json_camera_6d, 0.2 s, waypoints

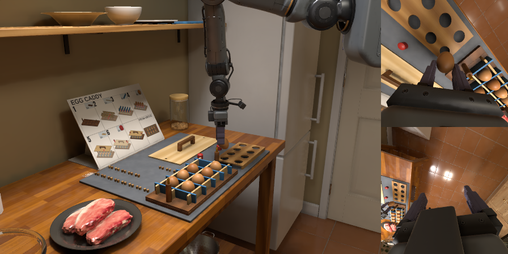R 701 -333 1412, 1 95 30, 100 1 -6, 94. L 117 48 1328, 3 95 31, 1 31 -95, 40. Base. Camera 559, -1 -95 -30
{"right": {"position": [0.701, -0.333, 1.412], "rotation": [0.062, -0.303, 0.951, 0.998, 0.011, -0.062], "gripper": 0.094}, "left": {"position": [0.117, 0.048, 1.328], "rotation": [0.999, -0.033, -0.002, 0.008, 0.309, -0.951], "gripper": 0.040}, "base": [0.000, 0.000, 0.000]}

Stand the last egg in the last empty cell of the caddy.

{"right": {"position": [0.701, -0.334, 1.412], "rotation": [0.062, -0.303, 0.951, 0.998, 0.011, -0.062], "gripper": 0.094}, "left": {"position": [0.110, 0.025, 1.311], "rotation": [0.990, -0.048, 0.129, 0.137, 0.273, -0.952], "gripper": 0.038}, "base": [0.000, 0.000, 0.000]}
